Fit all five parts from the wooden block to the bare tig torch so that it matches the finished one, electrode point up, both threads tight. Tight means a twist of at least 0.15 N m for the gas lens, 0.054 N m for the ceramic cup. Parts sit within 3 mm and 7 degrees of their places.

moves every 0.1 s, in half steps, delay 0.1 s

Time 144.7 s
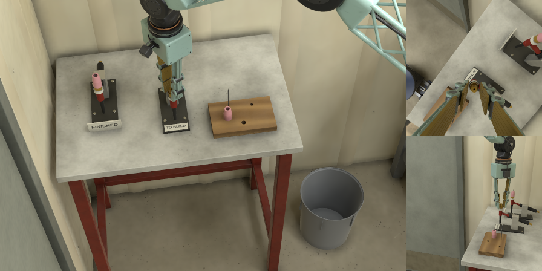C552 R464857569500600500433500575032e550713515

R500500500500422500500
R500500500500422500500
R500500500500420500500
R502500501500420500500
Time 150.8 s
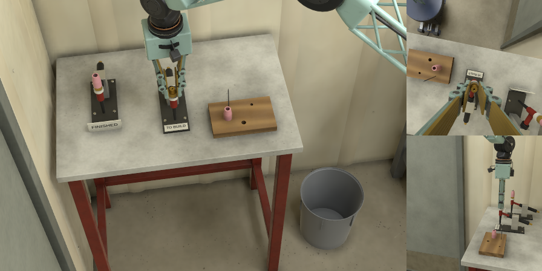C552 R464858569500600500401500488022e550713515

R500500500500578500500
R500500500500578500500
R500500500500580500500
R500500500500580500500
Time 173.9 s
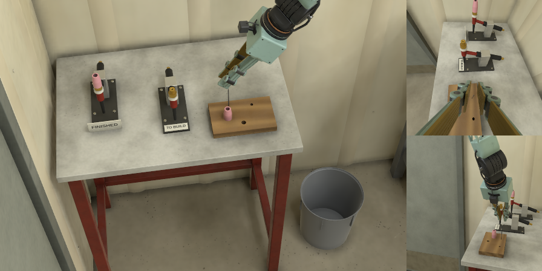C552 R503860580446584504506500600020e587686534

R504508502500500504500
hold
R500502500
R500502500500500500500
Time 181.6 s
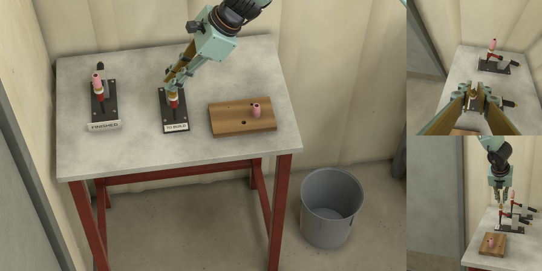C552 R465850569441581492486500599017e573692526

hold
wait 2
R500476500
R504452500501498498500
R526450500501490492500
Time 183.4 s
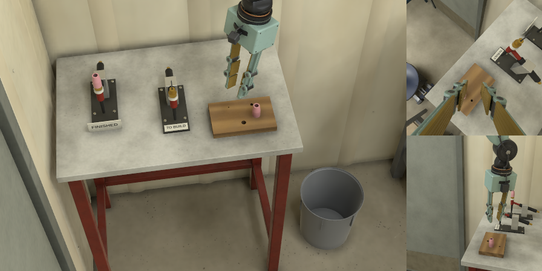C552 R512860572485598488432499573038e580687529

R561564504519470480500
R542560502516476483500
R522546500513482488500
R511528500508490490500
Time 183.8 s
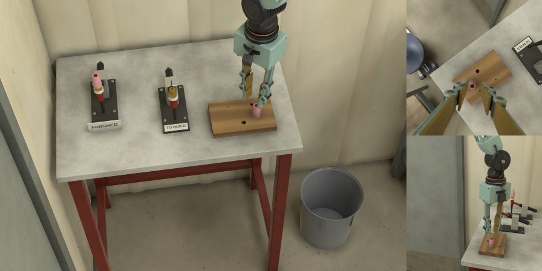C552 R523872573497600497419499558038e577691529

hold
hold
hold
hold
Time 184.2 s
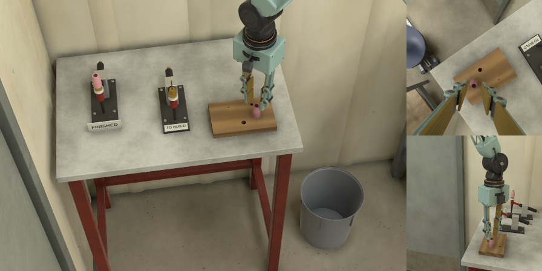C552 R524874573500600500417500556038e574693528

hold
R502522501
R502542501
R502554501
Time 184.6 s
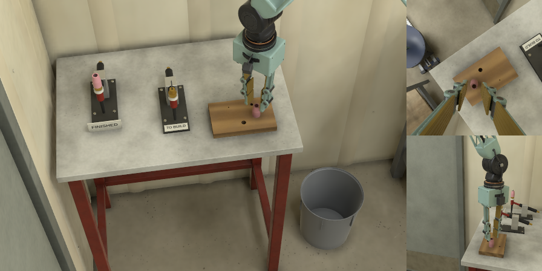C552 R524877573500600500417501556038e574694529

R501546498
R501530498
R500516500
hold
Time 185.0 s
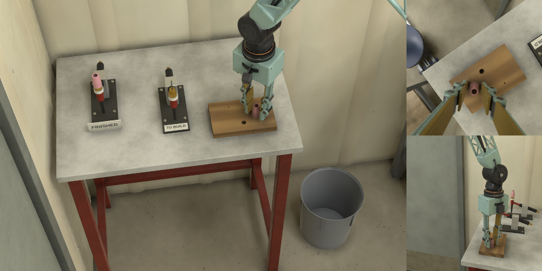C552 R524886573501600500417501556038e570701531

R500500500
hold
R500500500500500500483
hold
hold
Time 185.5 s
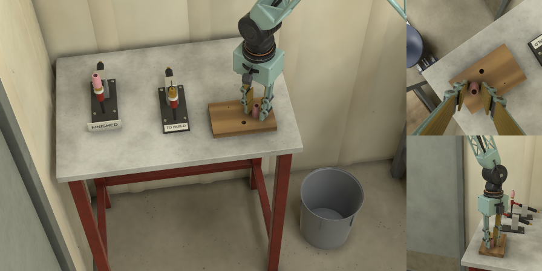C552 R524886573500600500417500556038e570701532

hold
hold
R500494500
R500490500500500500496
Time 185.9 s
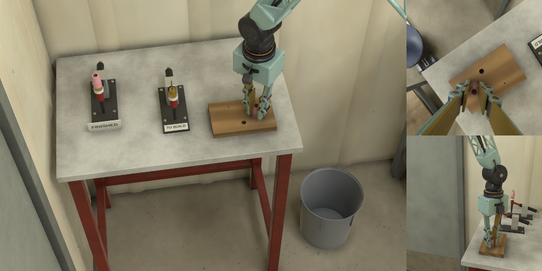C552 R524886573500600500417500556024e570701532

R500484500
R500482500
R500484500
R500490500
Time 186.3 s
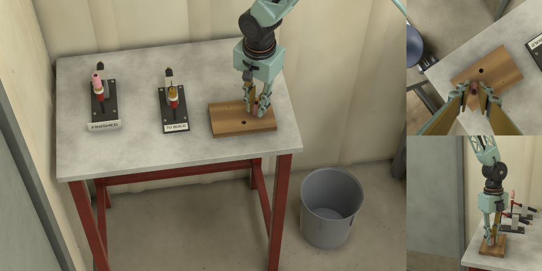C552 R524883573500600500417500556024e571699531

R500496500
hold
hold
hold
R494478500500492500500
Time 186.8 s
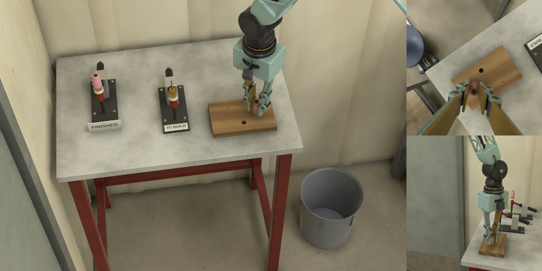C552 R524882573500600500417500556024e572698530

R486454498500482500500
R471434497500472500500
R454432496500466500500
R441434495498464499500
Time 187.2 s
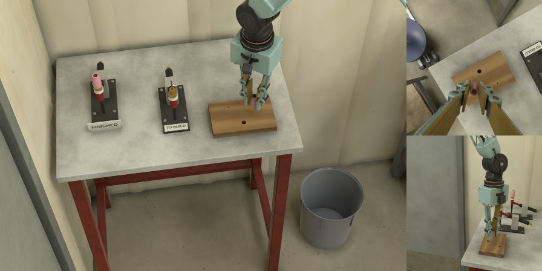C552 R521873573500600500411499545024e573693527

R434436497498464499500
R432442496500462500500
R429446494500462500500
R426448496499464502500
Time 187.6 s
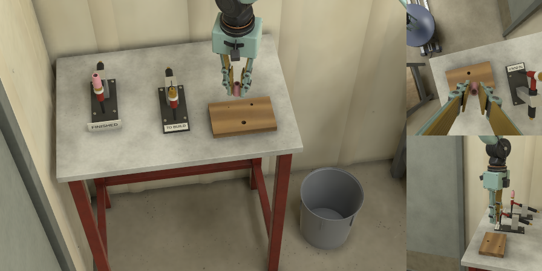C552 R508859572501600500402501519024e571690521

R425450497499464502500
R424454495499464502500
R421456493501464503500
R418460494501464503500
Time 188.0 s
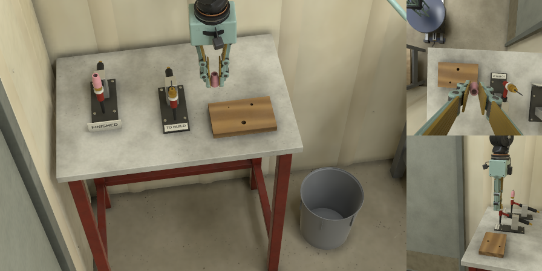C552 R492848571501600499400501491024e567691516

R418462494501464503500
R415470495501464503500
R418478494501464503500
R432496496501470503500
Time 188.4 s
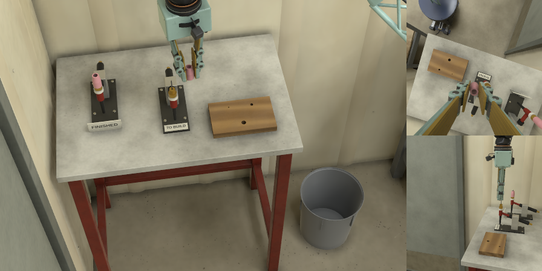C552 R474839569501600500406501465024e560697513

R456512497499480502500
R478516500500490504500
R494508500501496503500
hold
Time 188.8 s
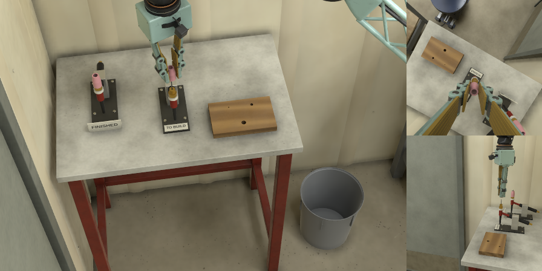C552 R464840568501600500414501450024e554705513

hold
R500510500
R497520501
R497532501
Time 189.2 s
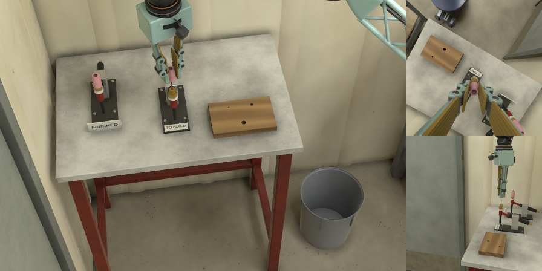C552 R464841568500600500414500449024e554705513

R500534500
R500534500
R500530500
R500522500
